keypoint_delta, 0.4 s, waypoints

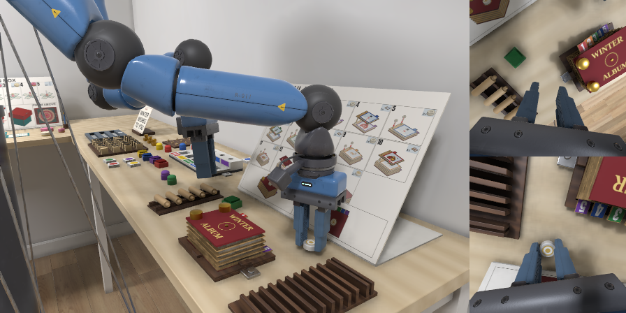R 125 294 534, 0 100 0, -80 0 60, 24. L -62 210 674, 9 99 -14, -20 -12 -97, 30. Base. Camera 317, 0 26 97, 100 2 0

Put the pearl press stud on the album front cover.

R463452503493500505507500495 L500500499501500501501500501 B500500500
